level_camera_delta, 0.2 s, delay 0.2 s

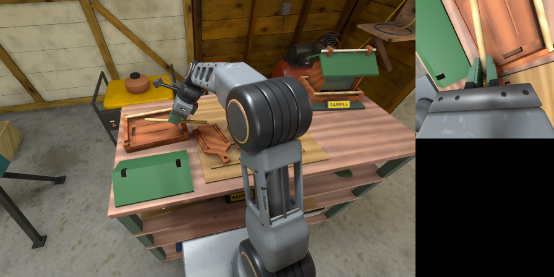R -120 457 507, -50 87 -5, 1 7 100, 10. Base. Head -12 48. Camera 1427, 0 74 67, 100 0 0

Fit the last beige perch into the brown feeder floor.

R432516476507470496490 B500500500
